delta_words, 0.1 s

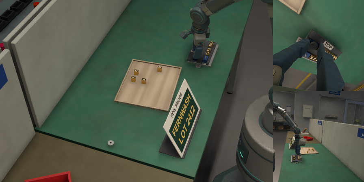R 240 1172 1443, 1 97 22, -2 -22 97, 27. Base. Camera 1225, -2 70 71, 100 3 0

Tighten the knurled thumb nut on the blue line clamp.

R left 5 up 3 ccw 25 tipleft 1
